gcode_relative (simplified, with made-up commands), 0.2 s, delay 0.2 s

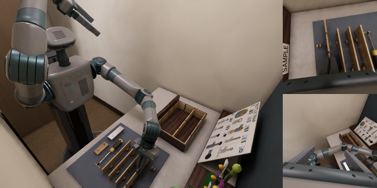R 277 89 677, 18 67 -72, 84 -48 -24, 128. L 701 -101 60, -2 -36 -93, -100 3 0, 5. Base. Camera 914 -410 849, -45 66 -60, 81 58 3

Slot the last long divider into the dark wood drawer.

T2 G91 G1 X-0.2 Y6.3 Z40.3 A0.0 B0.0 C1.8 S0.0
